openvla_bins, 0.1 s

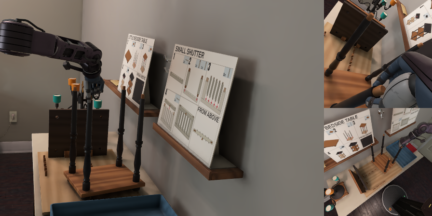R -264 -29 1309, -9 97 22, 2 -22 98, 6, tips 12 26 104, 13 53 105, 5 36 58, -8 34 52, -17 33 47. Base. Camera 707, 9 -97 -23

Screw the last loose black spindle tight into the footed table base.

128 128 128 126 158 135 0 128 129 127 128 127 127 128 128 128 128 128 127 128 128 127 128 128 128
